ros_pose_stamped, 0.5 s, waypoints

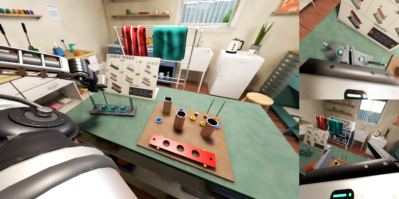R 394 -161 458, 74 67 -7, 63 -66 40, 110. L 294 570 167, 45 46 -76, 71 -70 0, 4. Base. Head 41 38. Camera 105 57 460, 60 52 -61, 66 -75 0
right_pose: {position: {x: 0.3937, y: -0.1612, z: 0.4575}, orientation: {x: -0.614, y: -0.397, z: -0.674, w: 0.106}}
right_gripper: {position: 0.1100}
left_pose: {position: {x: 0.2935, y: 0.5704, z: 0.1674}, orientation: {x: -0.866, y: -0.363, z: -0.317, w: 0.134}}
left_gripper: {position: 0.0039}
base: {forward: 0.0000, left: 0.0000, turn_left: 0.000}
head: {pan: 0.719, tilt: 0.656}

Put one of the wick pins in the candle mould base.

right_pose: {position: {x: 0.3938, y: -0.1612, z: 0.4574}, orientation: {x: -0.615, y: -0.397, z: -0.674, w: 0.106}}
left_pose: {position: {x: 0.2794, y: 0.5963, z: 0.1549}, orientation: {x: -0.856, y: -0.385, z: -0.314, w: 0.141}}
left_gripper: {position: 0.0001}
head: {pan: 0.717, tilt: 0.656}
